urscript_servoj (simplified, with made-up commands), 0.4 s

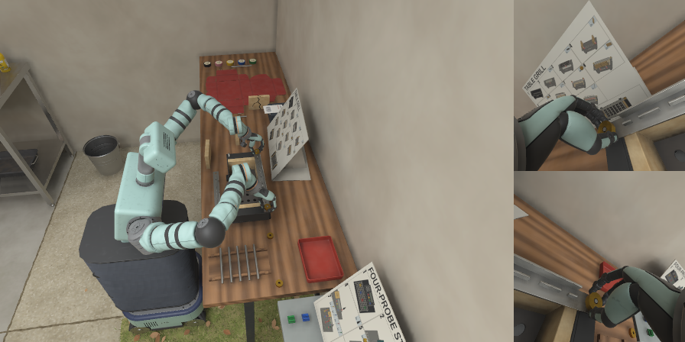R joints 133 57 -94 105 114 -103 130, 575 -109 993, 0 0 -100, 92 -39 0, 13, tips 7 26 104, 24 52 104, -1 51 104. L joints 125 78 -89 112 109 -100 113, 574 232 993, -1 0 -100, -93 -36 0, 18, tips 21 -24 104, 22 -54 105, 8 -53 105. Torso joints 123. Base. Camera 432 -904 2026, 9 69 -72, 99 -13 0
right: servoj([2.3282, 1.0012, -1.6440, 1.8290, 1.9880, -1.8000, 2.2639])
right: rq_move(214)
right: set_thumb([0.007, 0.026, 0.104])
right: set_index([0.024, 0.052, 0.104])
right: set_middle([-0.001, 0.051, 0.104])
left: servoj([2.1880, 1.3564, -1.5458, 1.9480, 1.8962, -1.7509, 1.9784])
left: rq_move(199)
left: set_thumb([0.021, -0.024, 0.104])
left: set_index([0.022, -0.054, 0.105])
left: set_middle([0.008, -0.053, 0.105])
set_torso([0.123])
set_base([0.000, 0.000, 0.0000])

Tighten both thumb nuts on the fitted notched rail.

right: servoj([2.4332, 0.8839, -1.7870, 1.7141, 2.1759, -1.9202, 2.5691])
right: rq_move(255)
right: set_thumb([0.019, 0.066, 0.080])
right: set_index([0.017, 0.034, 0.096])
right: set_middle([0.004, 0.035, 0.095])
left: servoj([2.0806, 1.4368, -1.4303, 1.9649, 1.8413, -1.5348, 1.5493])
left: rq_move(255)
left: set_thumb([0.016, -0.064, 0.081])
left: set_index([0.017, -0.032, 0.095])
left: set_middle([0.004, -0.036, 0.096])
